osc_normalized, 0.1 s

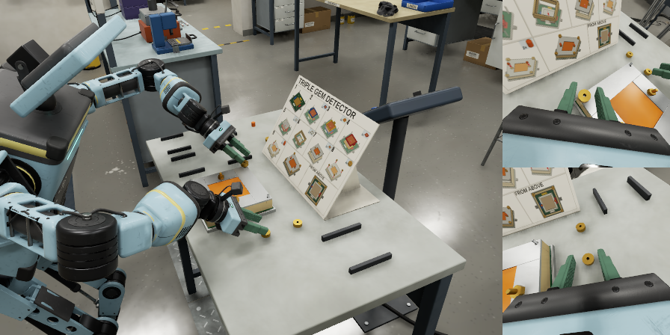R 637 -201 47, 78 14 -60, 18 -98 0, 42. L 626 82 90, 69 -40 -60, -50 -87 0, 34. Base. Camera 554 -1004 749, 7 84 -54, 99 -12 -5

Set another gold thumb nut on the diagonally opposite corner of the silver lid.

[0.020, 0.001, -0.023, 0.000, 0.000, 0.000, 0.23, 0.000, 0.000, 0.000, 0.000, 0.000, 0.000, 0.38, 0.000, 0.000, 0.000]
